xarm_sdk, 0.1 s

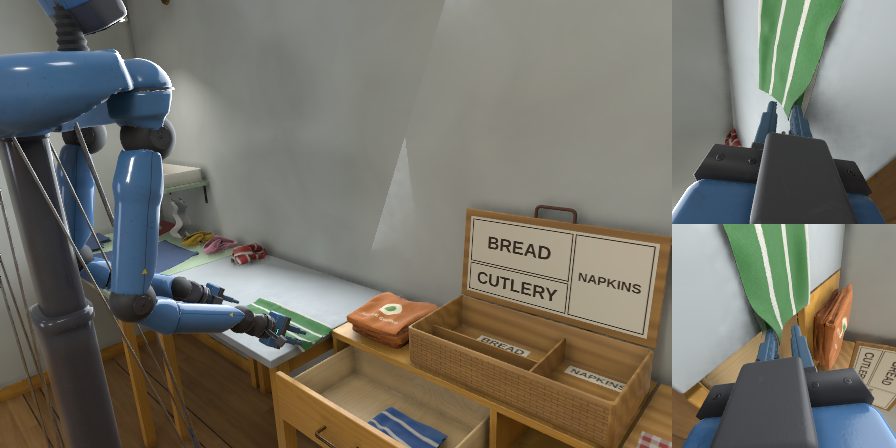R 435 -214 836, 82 -5 -58, 58 1 82, 22. L 433 156 833, 82 0 -58, -58 0 -82, 22. Base. Camera -356 -1269 1547, 66 71 -27, 72 -69 -7
right.set_servo_cartesian([434.8, -213.6, 835.9, 125.1, 2.0, 87.8])
right.set_gripper_position(198)
left.set_servo_cartesian([433.2, 156.1, 833.3, -125.1, 0.1, -89.8])
left.set_gripper_position(198)
base.move(0.0, 0.0, 0.0)

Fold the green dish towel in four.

right.set_servo_cartesian([420.0, -213.5, 840.7, 125.3, 1.5, 87.4])
left.set_servo_cartesian([418.0, 157.1, 838.0, -125.0, 0.1, -89.8])
